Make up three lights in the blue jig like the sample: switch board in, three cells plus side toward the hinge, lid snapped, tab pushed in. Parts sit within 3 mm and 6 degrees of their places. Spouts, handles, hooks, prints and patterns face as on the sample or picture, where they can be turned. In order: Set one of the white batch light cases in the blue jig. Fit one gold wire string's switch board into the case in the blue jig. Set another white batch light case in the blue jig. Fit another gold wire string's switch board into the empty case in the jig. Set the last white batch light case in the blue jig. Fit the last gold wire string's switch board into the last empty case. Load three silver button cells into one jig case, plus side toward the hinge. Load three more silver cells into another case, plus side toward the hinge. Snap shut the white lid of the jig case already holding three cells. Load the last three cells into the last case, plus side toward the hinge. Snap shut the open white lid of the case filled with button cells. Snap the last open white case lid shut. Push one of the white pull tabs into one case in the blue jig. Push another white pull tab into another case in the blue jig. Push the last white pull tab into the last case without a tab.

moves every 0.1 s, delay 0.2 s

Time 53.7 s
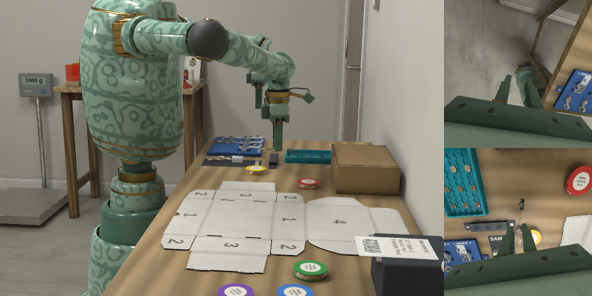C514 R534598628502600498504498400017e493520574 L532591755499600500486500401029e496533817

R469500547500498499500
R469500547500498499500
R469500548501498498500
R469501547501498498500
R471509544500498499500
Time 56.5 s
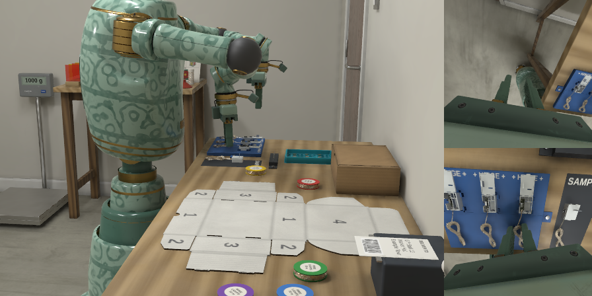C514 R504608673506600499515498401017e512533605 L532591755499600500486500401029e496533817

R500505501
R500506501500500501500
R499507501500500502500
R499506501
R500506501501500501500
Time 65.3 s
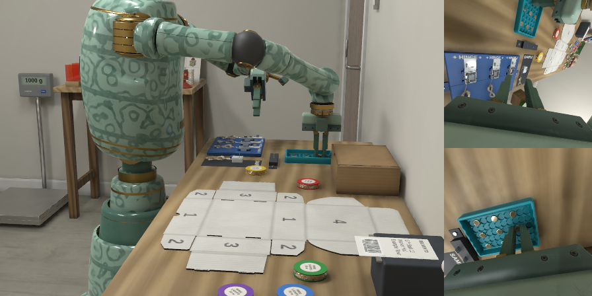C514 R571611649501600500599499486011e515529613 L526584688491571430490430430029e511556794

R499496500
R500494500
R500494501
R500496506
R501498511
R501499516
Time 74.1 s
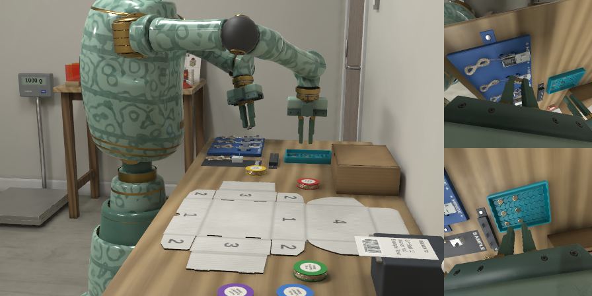C514 R561601643499600501599501486016e510521598 L521598697512595470588476459015e517557784

R500503499 L496507509517480510500
L497506508515484509500
L498503505510490506500
L498501502505495503500
hold
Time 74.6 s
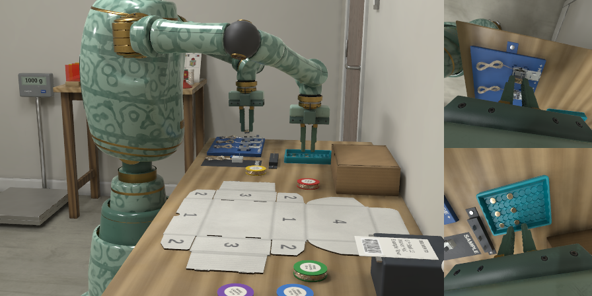C514 R561604642500600500599500486016e510522599 L519602702501600498599499486015e525549774

hold
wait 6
R499501503 L500501501
R499503506500499500500 L500503501501500499500
R499508505 L500506501
R500512502 L500508500
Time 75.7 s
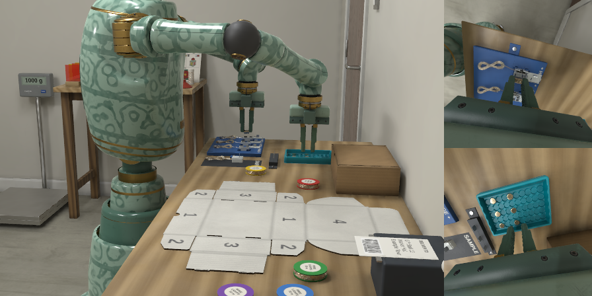C514 R561605643500600500599500486016e511523600 L519603702500600500599500487015e526549773

R499513501 L500509500
R499512501 L500508500
R500507500
R500503500
L499500500
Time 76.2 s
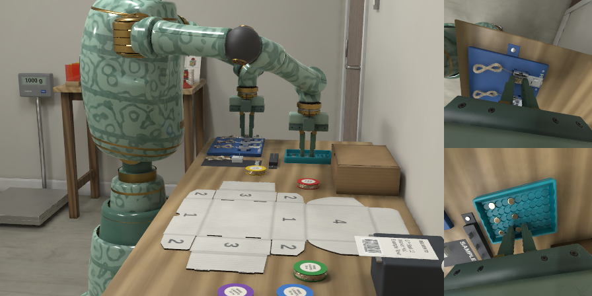C514 R561611644500600500599500487016e511527601 L520607702501600501599499487015e525551773

R499500500500500499493 L499500500500500500510
L500500500500500500505
hold
hold
hold
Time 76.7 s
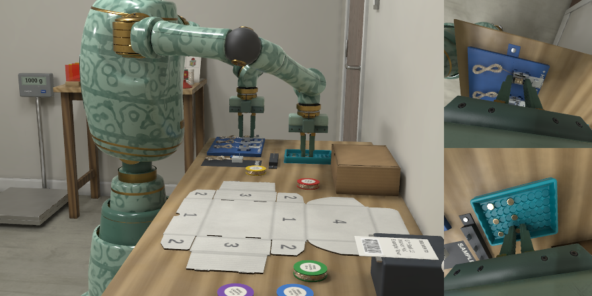C514 R561611644501600500599499487011e511526601 L519607702501600501599499487020e525551773

R500498500 L499499500
R500496500 L499497500
R500494500 L500496500
R499494501 L500496500
R500496506
R501498511 L499498500500500500480
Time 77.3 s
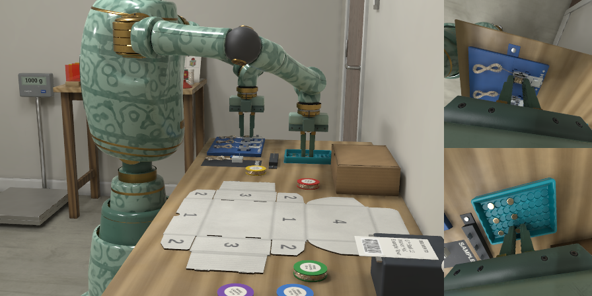C514 R561610644501600500599499487011e511525601 L519606702501600501599499487020e525550773

R502499517
R502500518
R501501513 L500500500
R500502505
L500502500
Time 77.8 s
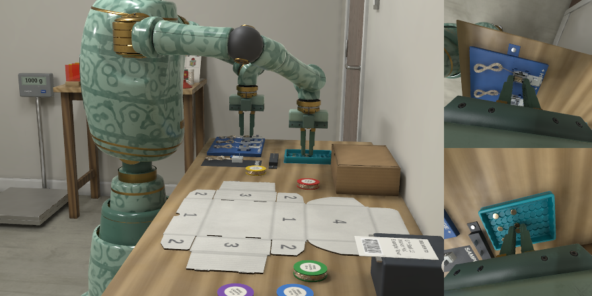C514 R562609651501600500599499487011e513526606 L519605702501600501599499487012e525550773

R499501499 L499503500e497507501
L499504500e497507501
R500500500500500500506 L499504500
hold
hold
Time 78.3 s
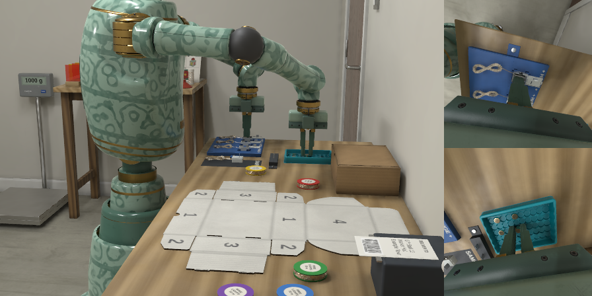C514 R562610652501600500599499487011e513526606 L519606702501600501599499487000e524552773

hold
L500500501
L501489501500498501500
L502478500500495501500
R499499498 L504478499501487504500
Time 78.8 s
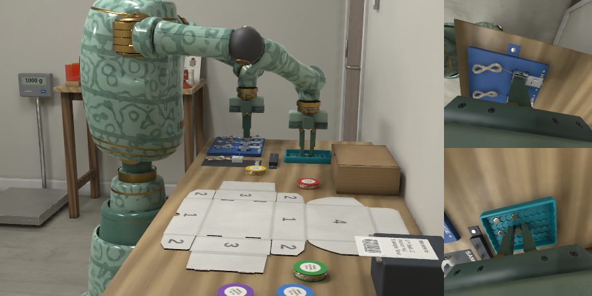C514 R562610652501600500599499487017e513527606 L519606702500600501599500487000e525551773

R498500495 L507485499502479506500
R499503495 L510492499503473508500
R500505498 L512497498504470509500
L512499499505469509500
R499500500500500500492 L512500499506470509500e503494494
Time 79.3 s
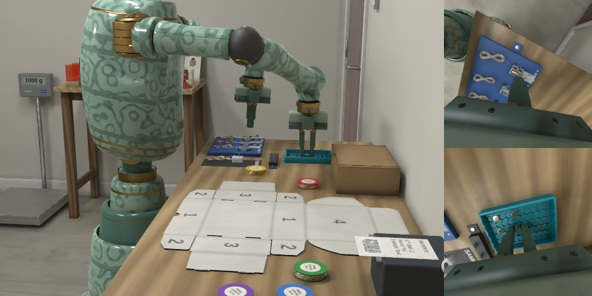C514 R562611650501600500599499487017e513527605 L523598702490600502597509522000e528542772

L512500499507470508500e503494493
L512499498508470508500e504492491
R500500500 L512499498510471508500e505491490
L512500499511471508500
L512499499511471508500
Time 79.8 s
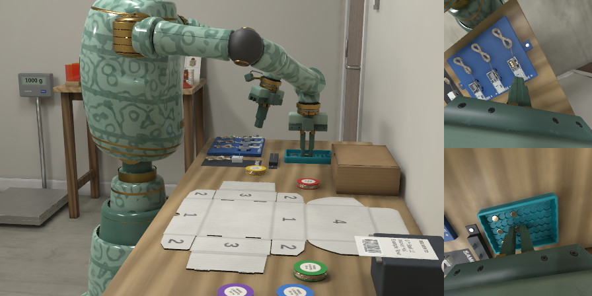C514 R562611650501600500599499487011e513527605 L530598701473596504568516571000e530538768

L512501499512472507500
L510507499512474507500
L509512499511478506500
L506511499507486503500
L503507500503493501500
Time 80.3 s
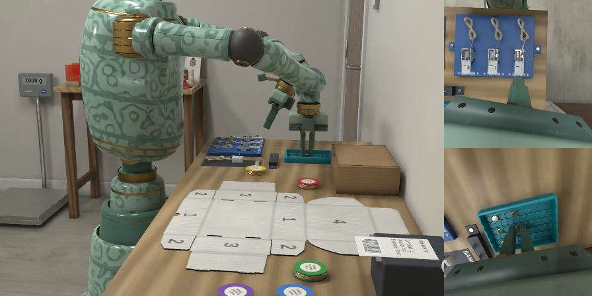C514 R562611650501600500599499487011e513527605 L536600700456590506522504597000e532535760

L501503500501498500500
hold
hold
L499499500500500500500
hold
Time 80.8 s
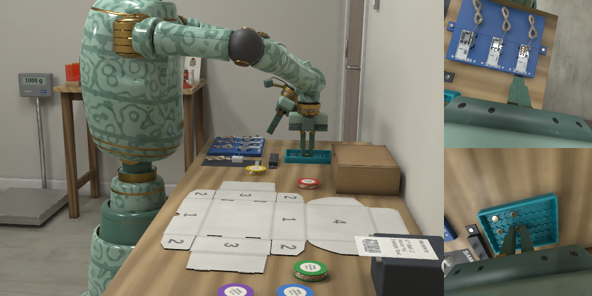C514 R562611650500600500599500487011e513527605 L537603700454589506513499599000e532536759

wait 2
R500498500 L499502502
R500496500 L498504503
R499494500 L496508503
R499494501 L493512502
R500496506 L493513501501501500500
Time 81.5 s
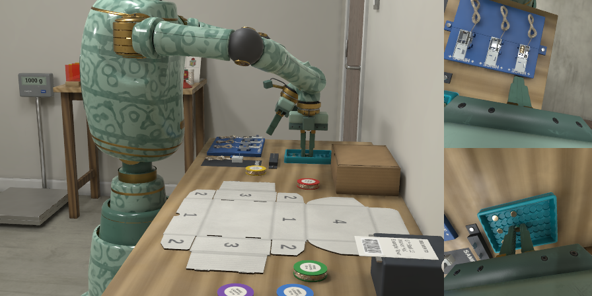C514 R562610650501600500599499487011e513526605 L536605701454588506513499599000e532537760

R501498511 L494510501
R502500516 L496506501
R502500518
R501501513 L498499500
R500501505 L498497500
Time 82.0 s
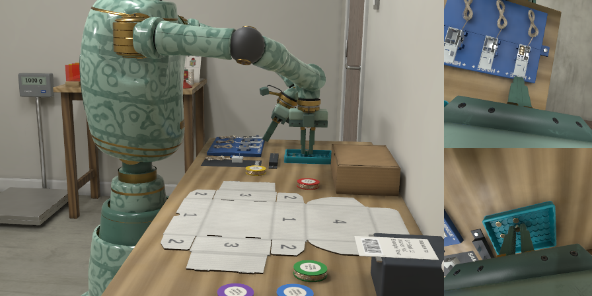C514 R563609656500600500599500487011e514527610 L534610702454588508514499599000e531539760

R499502501 L498495500
L498492500
L497491500
R500500500500500500506 L496491500
L494490501500500499500
